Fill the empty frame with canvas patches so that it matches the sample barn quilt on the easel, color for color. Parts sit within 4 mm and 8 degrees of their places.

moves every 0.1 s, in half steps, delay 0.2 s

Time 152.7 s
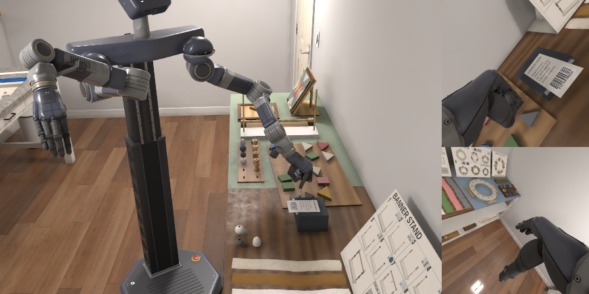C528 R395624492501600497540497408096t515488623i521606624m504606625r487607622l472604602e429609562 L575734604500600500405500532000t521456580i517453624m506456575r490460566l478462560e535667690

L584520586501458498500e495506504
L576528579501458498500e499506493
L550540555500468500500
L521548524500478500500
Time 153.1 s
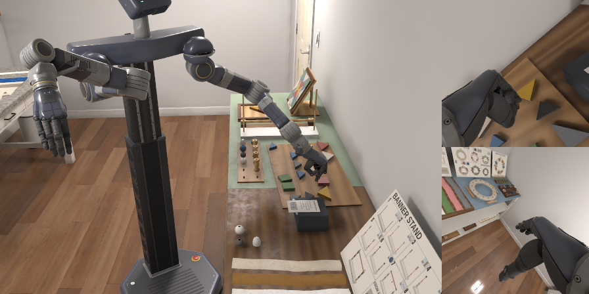C528 R395624492501600497540497408096t515488623i521606624m504606625r487607622l472604602e429610562 L595739623500600500400500499000t521456580i517453624m506456575r490460566l478462560e534668692

L504532509
L499508502
hold
hold
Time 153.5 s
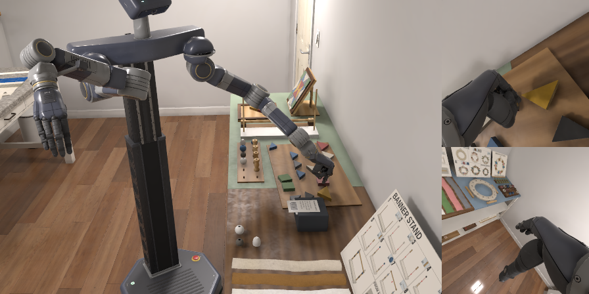C528 R395624492501600497540497408096t515488623i521606624m504606625r487607622l472604602e429610562 L600747628499600500401499486000t521456580i517453624m506456575r490460566l478462560e533671689

L494504499501498498500
L494514499
L496520500
L497520501
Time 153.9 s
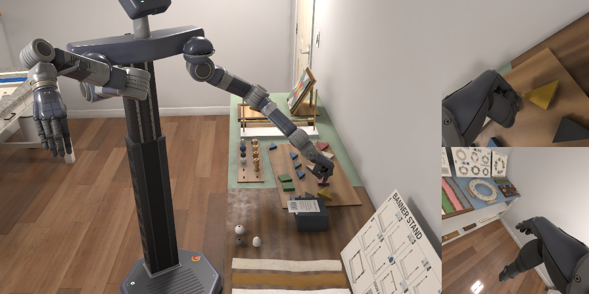C528 R395624492501600497539497408096t515488623i521606624m504606625r487607622l472604602e429610562 L600748628500600500401500485000t521456580i517453624m506456575r490460566l478462560e533672688

L496514500
L498508499
L510502494
L521498486
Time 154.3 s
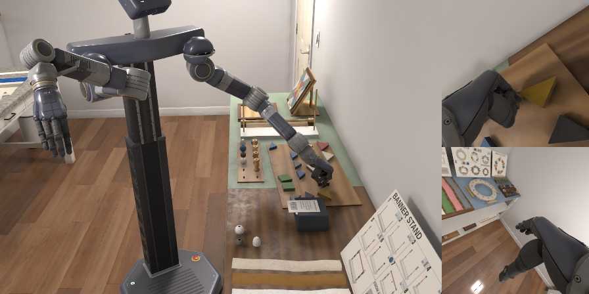C528 R395624492501600497540497408096t515488623i521606624m504606625r487607622l472604602e429610562 L599752628500600500401500485000t521456580i517453624m506456575r490460566l478462560e532673686

L523498481e517488466
L523498481e516488465
L522496480e514490464
L521496477
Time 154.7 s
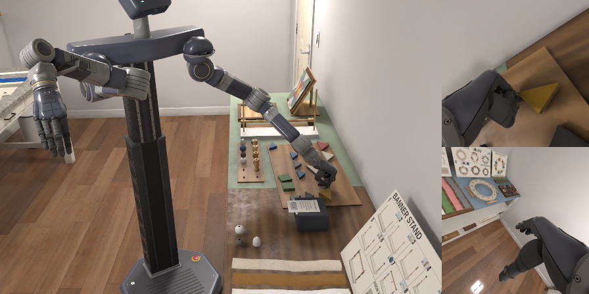C528 R395624492501600497539497408096t515488623i521606624m504606625r487607622l472604602e429609562 L604753624500600500401500485000t521456580i517453624m506456575r490460566l478462560e535672680

L517498475
L515498474
L513496471
L511496470
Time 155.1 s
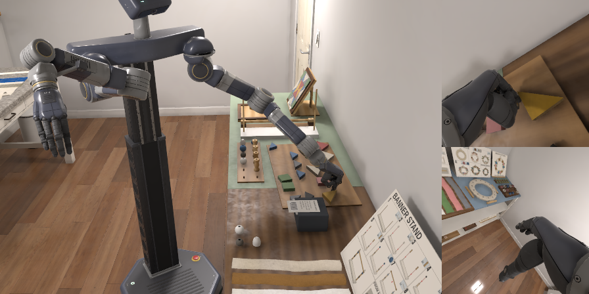C528 R395624492501600497540497408096t515488623i521606624m504606625r487607622l472604602e429610562 L609753619500600500401500485000t521456580i517453624m506456575r490460566l478462560e537670671

L508496471
L504496471
L500498469
L499498468
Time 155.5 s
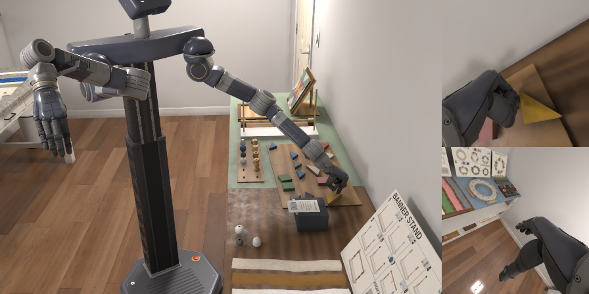C528 R395624492501600497540497408096t515488623i521606624m504606625r487607622l472604602e429609562 L612752612500600500401500485000t521456580i517453624m506456575r490460566l478462560e538669662

L496498469
L495496470
L496496482
hold
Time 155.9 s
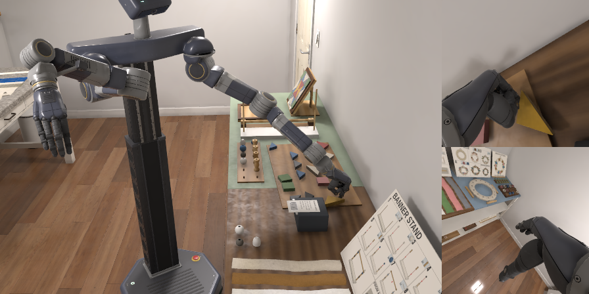C528 R395624492501600497540497408096t515488623i521606624m504606625r487607622l472604602e429609562 L612753604500600500401500485000t521456580i517453624m506456575r490460566l478462560e537668654

L497494505
L496488507
L497472505
L496458503e514482521
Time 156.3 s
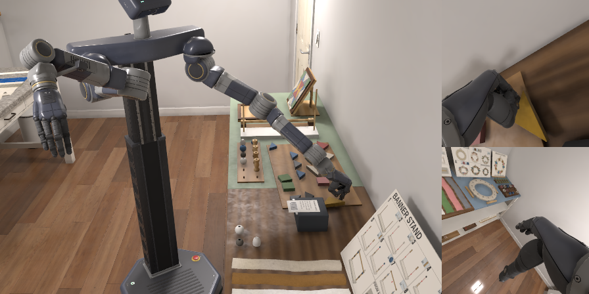C528 R395624492501600497540497408096t515488623i521606624m504606625r487607622l472604602e429609562 L612752603500600500401500485000t521456580i517453624m506456575r490460566l478462560e538668655

L496468503
hold
hold
hold
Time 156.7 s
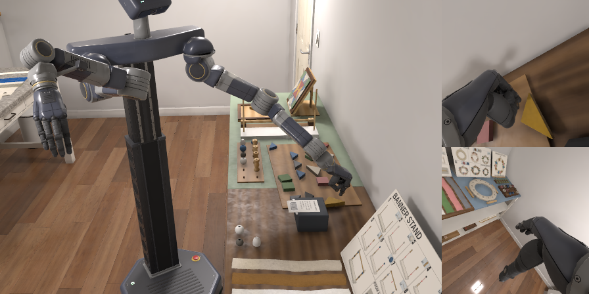C528 R395624492501600497540497408096t515488623i521606624m504606625r487607622l472604602e429610562 L612746604500600500401500485000t521456580i517453624m506456575r490460566l478462560e540666659

Lt500500502i499496501
Lt499501517i498482504m499499511
Lt497518538i499463504m498486534
Lt495546540i502451500m499463546
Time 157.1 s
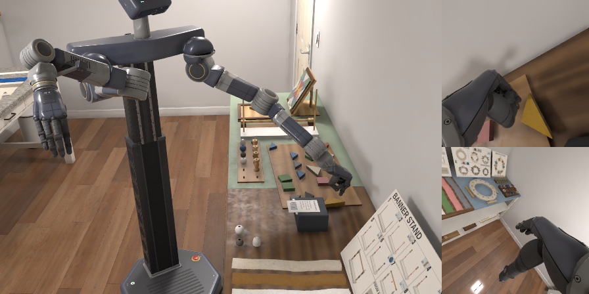C528 R395624492501600497540497408096t515488623i521606624m504606625r487607622l472604602e429610562 L612746603500600500401500485000t521456585i517449625m506456577r490460566l478462560e540666658

Lt495551525i506458497m499443537l501499500
Lt497538506i506474496m500458516
Lt499517498i505486496m502472502
Lt500507498
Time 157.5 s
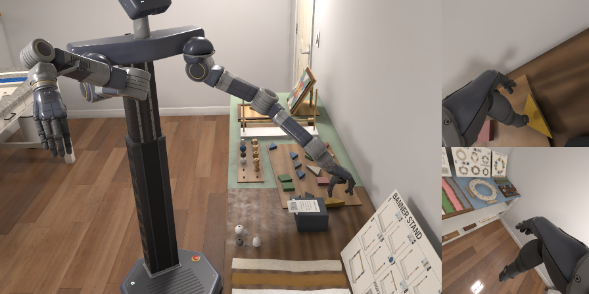C528 R395624492501600497540497408096t515488623i521606624m504606625r487607622l472604602e429610562 L612746603500600500401500485079t516502625i520403627m504411626r490460566l478461560e540666658

Lt500503499
Li501497499
hold
hold
hold
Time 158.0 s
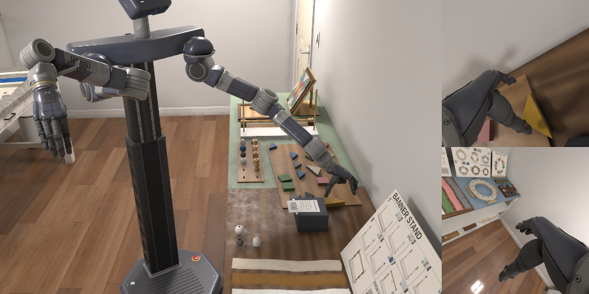C528 R395624492501600497540497408096t515488623i521606624m504606625r487607622l472604602e429610562 L612746603500600500401500485096t515512623i523397625m506394625r490460566l479461560e540666658

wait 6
L492488529498488499500t500489501i500505500m500506500
L487476561498472499500t500483501i500512500m500513500
L482468587500460500500t500484501i500510500m500513500
L478464604499454502500t500487500i500506498m500512500e498498566
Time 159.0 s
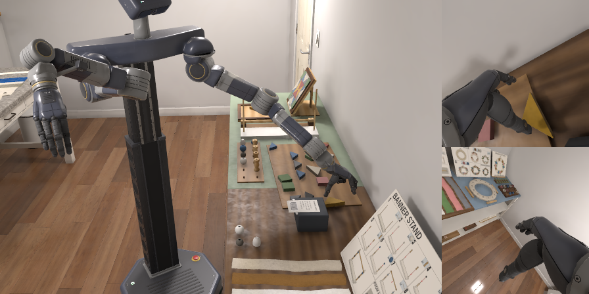C528 R395624491501600497540497408096t515488623i521606624m504606625r487607622l472604602e429610562 L611745608501600500402500478092t515506624i524400626m506398625r490460566l479461560e540666665

L477462612499450502500t500493500i500508499m500512500e495496567
L477462612500448500500t500494500i500511500m500512500e491498561
L476462609502448501500i500501500m500501500e489498557
L475460611501448503500t500491500i500501500m500501500r500499499l500500499e489496553
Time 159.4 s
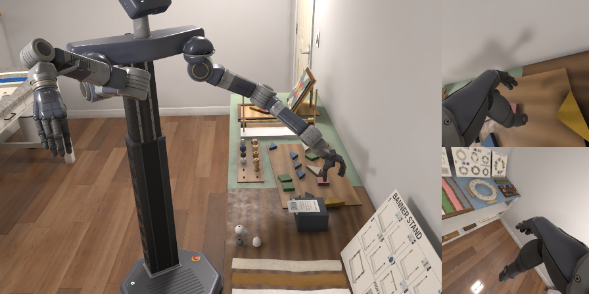C528 R395624492501600497539496408096t515488623i521606624m504606625r487607622l472604602e429609562 L607737630501600499416500445062t515491624i524413625m506415625r490460566l479461560e538666681

L477460612499448502500t499500500i500501500m500501500r499500500l500501500e485496551
L477462612500448500500t500497500i500505500m500505500r500500499l500500499e483496547
L477462612502448501500t500502500i500503500m500503500r500500501l500500501e484494544
L477462607501450503500t500497500i500501500m500501500l501500500e484492539
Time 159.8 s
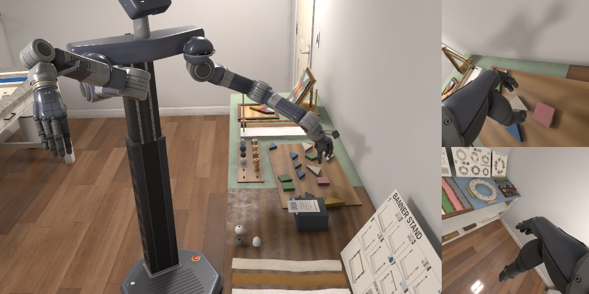C528 R395624492501600497540497408096t515488623i521606624m504606625r487607622l472604602e429609562 L603730652501600499440500420053t515485624i524416625m506417625r490460565l479461559e536666691

L479468588499460502500t500501500i500502500e486494531
L485476564500470500500e492494520
L491486536502482501500
hold
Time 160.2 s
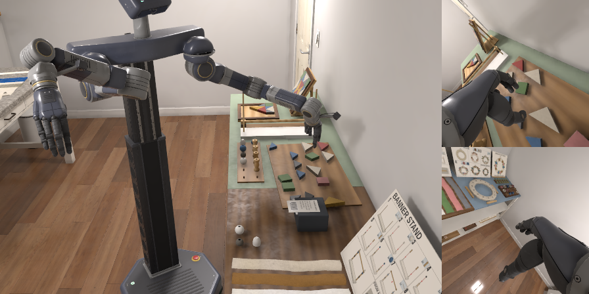C528 R395624492501600497540497408096t515488623i521606624m504606625r487607622l472604602e429609562 L598721676501600499475499403050t515485624i524419625m506420625r490460566l479461560e531664702

hold
hold
hold
B504498500
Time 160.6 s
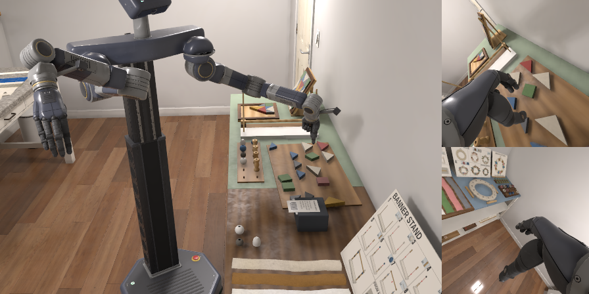C528 R395624492501600497540497408096t515488623i521606624m504606625r487607622l472604602e429609561 L598721679500600500480500402051t515486624i524420625m506420625r490460566l479461560e531664702

B511495500
B519491500
B526487500
B532484499
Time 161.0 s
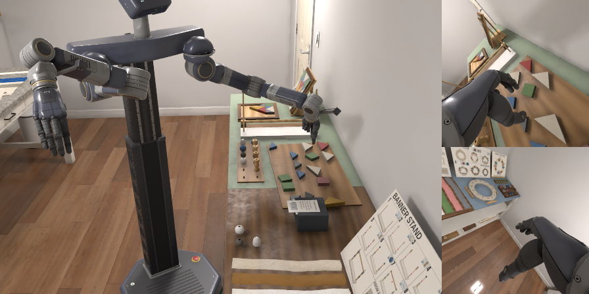C528 R395623490501600496540496408096t515488623i521606624m504606625r487607622l472604602e429610556 L598721676500600499480499402051t515486624i524420625m506420625r490460566l479461560e532664696

B538481499
B543478500
B547476500
B550475499
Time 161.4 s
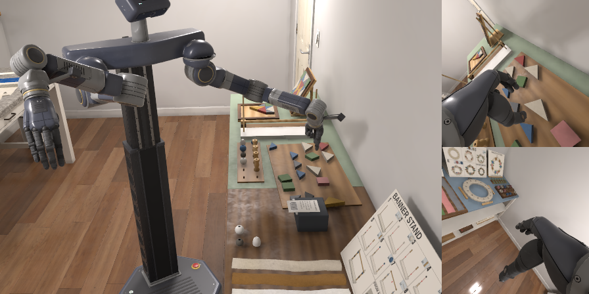C528 R395624471501600497539497408096t515488623i521606624m504606625r487607622l472604602e429610538 L599720657500600500479500402051t515486624i524420625m506420625r490460566l479461560e532664678

B552474499
B553474500
B553474500
B552474499
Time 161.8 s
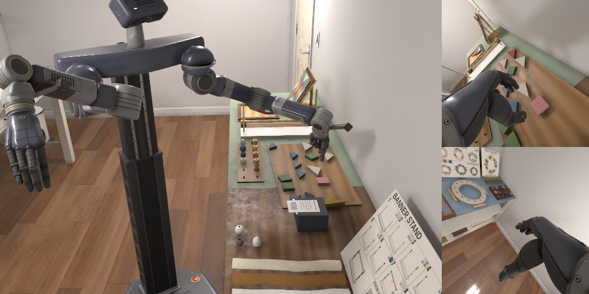C528 R396624446501600497539497408096t515488623i521606624m504606625r487607622l472604602e430609512 L600721632500600500479500402051t515486624i524420625m506420625r490460566l479461560e533664652

B549476499
B546478500
B541479500
B536482499
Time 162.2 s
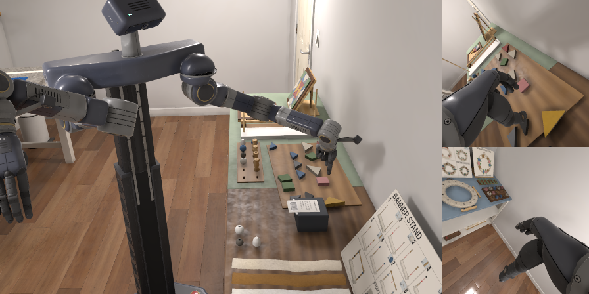C528 R397624420501600497539497408096t515488623i521606624m504606625r487607622l472604602e431609488 L601720606500600500479500402051t515486624i524420625m506420625r490460566l479461560e534664627

B530485499
B523489500
B516492500
B508496500
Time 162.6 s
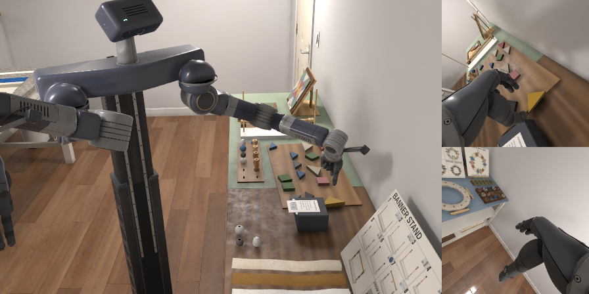C528 R397624403501600497539497408096t515488623i521606624m504606625r487607622l472604602e431609472 L601720589500600500479500402051t515486624i524420625m506420625r490460566l479461560e534664612

hold
hold
hold
hold
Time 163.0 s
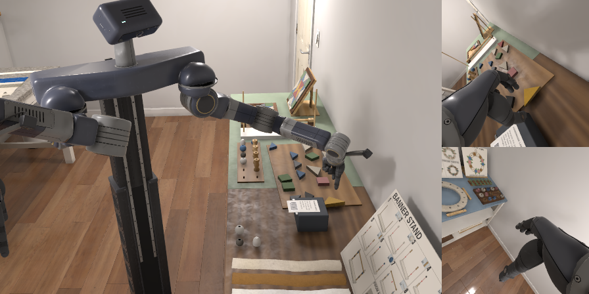C528 R397624400501600497539497408096t515488623i521606624m504606625r487607622l472604602e431609470 L601720586500600500479500402051t515486624i524420625m506420625r490460566l479461560e534664610

hold
hold
hold
hold
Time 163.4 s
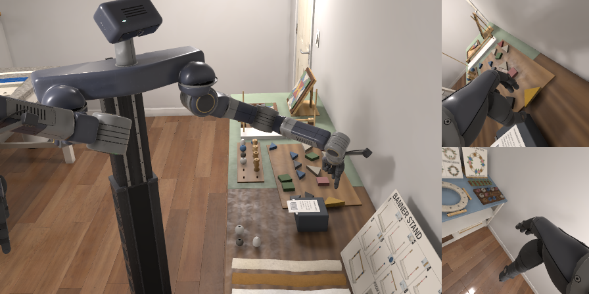C528 R397624400501600497539497408096t515488623i521606624m504606625r487607622l472604602e431609470 L601721586500600500479500402051t515486624i524420625m506420625r490460566l479461560e535664609

hold
hold
L506522519500488500500
L515548541500474500500
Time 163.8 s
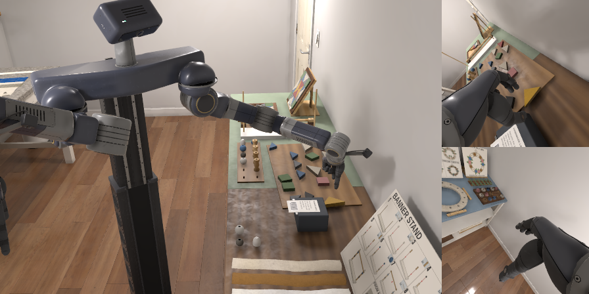C528 R397624401501600497539497408096t515488623i521606624m504606625r487607622l472604602e431609470 L601720586500600500479500402051t515486624i524420625m506420625r490460566l479461560e535664609

L507570562500462500500
L494582569500458500500
L491578549501464498500
L492564520501474498500
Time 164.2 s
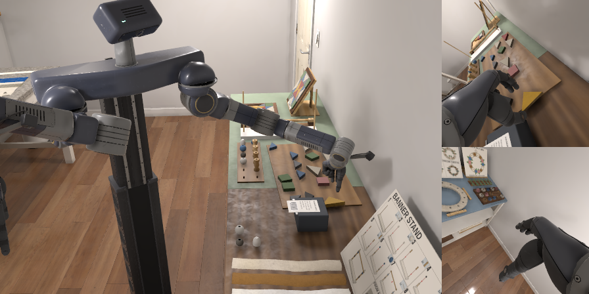C528 R397624400501600497539497408096t515488623i521606624m504606625r487607622l472604602e431609470 L603733596500600499501499400051t515486624i524420625m506420625r490460566l479461560e535668604

L495534504501486498500
L496508500
L497498501500500500500
hold
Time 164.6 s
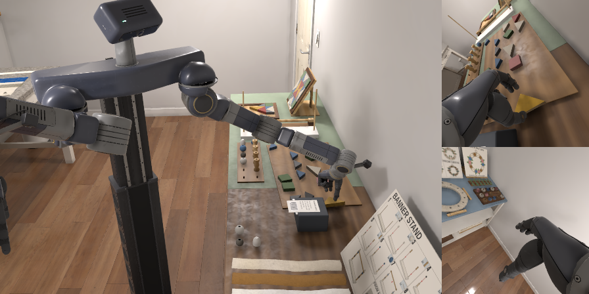C528 R397624400501600497539497408096t515488623i521606624m504606625r487607622l472604602e431609470 L603745601500600500518500402051t515486624i524420625m506420625r490460566l479461560e536670598

hold
L500512500
L500526500
L496526498
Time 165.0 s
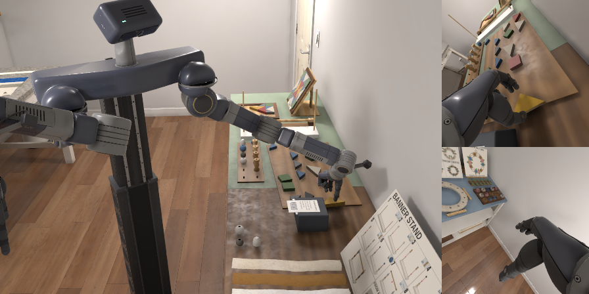C528 R397624401501600497539497408096t515488623i521606624m504606625r487607622l472604602e431609470 L603745601500600500518500402051t515486624i524420625m506420625r490460566l479461560e536670597

L496520500
L497512501
L497506501
hold
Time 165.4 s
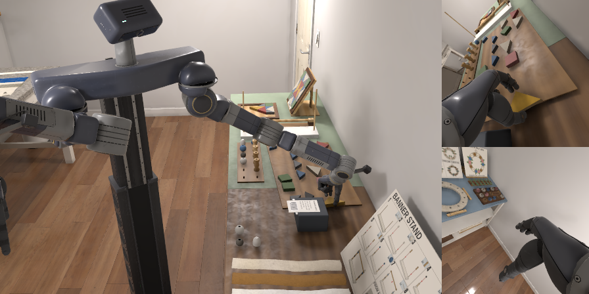C528 R397624400501600497539497408096t515488623i521606624m504606625r487607622l472604602e431609470 L603751601500600500518500402051t515486624i524420625m506420625r490460566l479461560e537671594

hold
hold
Lt500495500i500505500m500505500
hold
Li500505500m500505500
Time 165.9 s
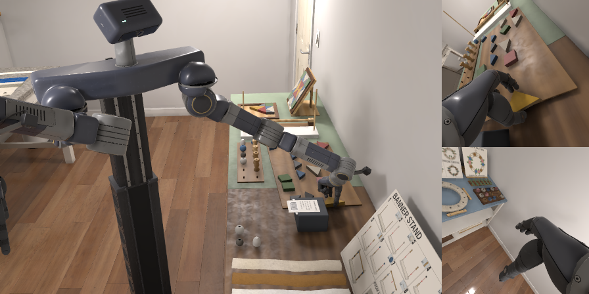C528 R397624400501600497539497408096t515488623i521606624m504606625r487607622l472604602e431609470 L603751601500600500518500402049t515486624i524421625m506421625r490460566l479461560e537671593

Lt500496500i500505500m500505500
Lt500496500i500505500m500505500
Lt500501500i500501500m500501500
Lt500496499i500501499m500501499r500500499
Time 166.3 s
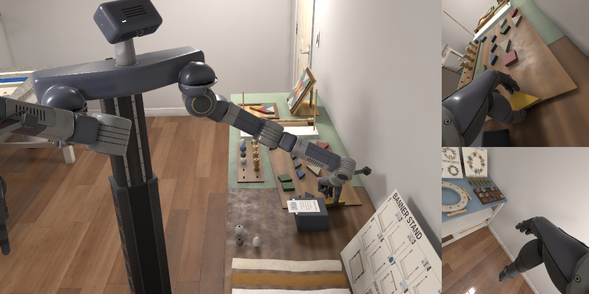C528 R397624400501600497539497408096t515488623i521606624m504606625r487607622l472604602e431609470 L603751601500600500518500402040t515482625i524427626m506427626r490460566l479461560e537671594

Lt501491499i499503499m500503499r500500497l500500498
Lt501487498i499505499m500504499l500500497
Lt501489498r500500497
Lt500489498i500507499m500506498r500500497l501500497
Lr500500497
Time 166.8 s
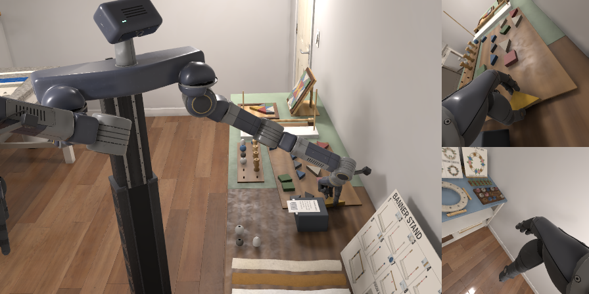C528 R397624400501600497539497408096t515488623i521606624m504606625r487607622l472604602e431609470 L603751600500600500518500402038t515480624i524427625m506426625r490460564l479461557e537671593

Li499507499r500500497l501499498
Lm500506499r500500497l500500498
hold
L497488501t501489498r500499497l500500498e504490505
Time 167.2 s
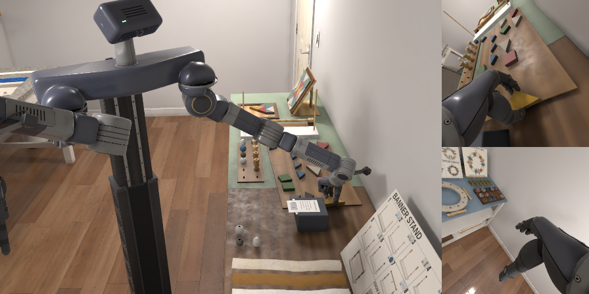C528 R397624400501600497539497408096t515488623i521606624m504606625r487607622l472604602e431609470 L603751601500600500518500402037t515480624i524428625m506427625r491460560l480461554e537671594

L497468501e502488519
L499450502500508500500e495490536
L497438501500522500500r499499499l500499499
L500430496500532500500
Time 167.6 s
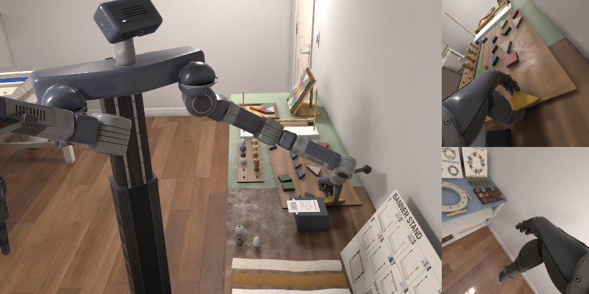C528 R397624400501600497539497408096t515488623i521606624m504606625r487607622l472604602e431609470 L603747600500600500517500401037t515480624i524428625m506427625r491459557l479461552e537669598

L505424487500538500500
L510422476500542500500r500498499l500499499
L517426466500542500500e505468525
L520436465500538500500
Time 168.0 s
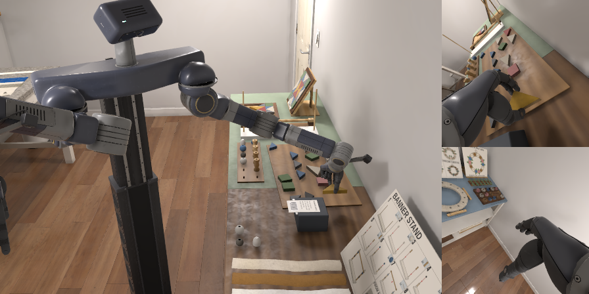C528 R397624401501600497539497408096t515488623i521606624m504606625r487607622l472604602e431609470 L604731598500600500491500400037t515480624i524428625m506427625r490459557l479460551e533667609

L515450470500530500500
L508468480500518500500
L502486492500508500500
hold
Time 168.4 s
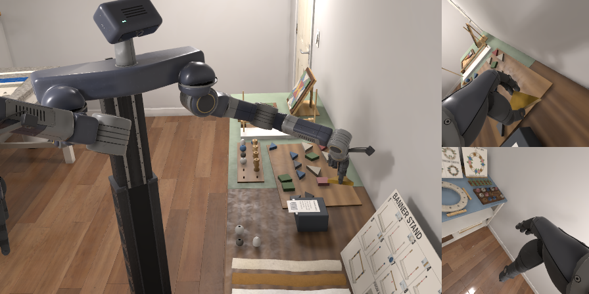C528 R397624400501600497539497408096t515488623i521606624m504606625r487607622l472604602e431609470 L608719591500600501465501406037t515480624i524428625m506427625r490457556l478459551e535661612

hold
hold
L497498501 B497502503
B488509513
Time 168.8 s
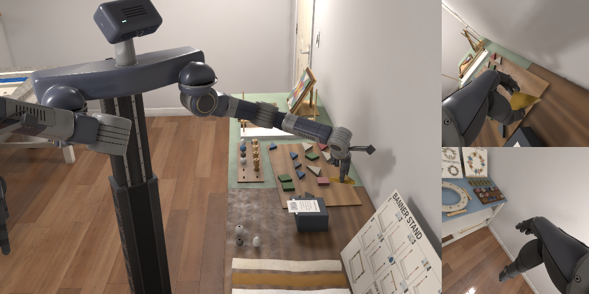C528 R397624400501600497539497408096t515488623i521606624m504606625r487607622l472604602e431609470 L608718591500600501463501407037t515480624i524428625m506427625r490457556l478459551e535661612

B476517527
B466524539
B458530547
B454532550
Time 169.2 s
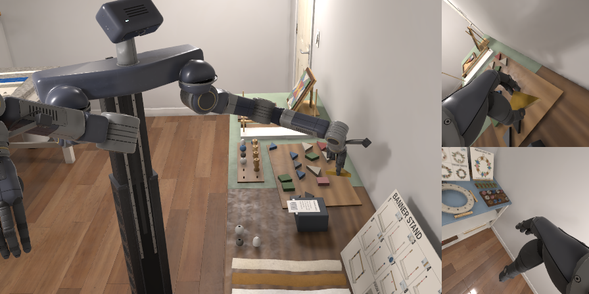C528 R410625408502600498546497411096t515488623i521606624m504606625r487607622l472604602e440609482 L607717615500600501471501404037t515480624i524428625m506427625r490457556l478459551e532661632

B455531549
B460528544
B469522535
B480514523
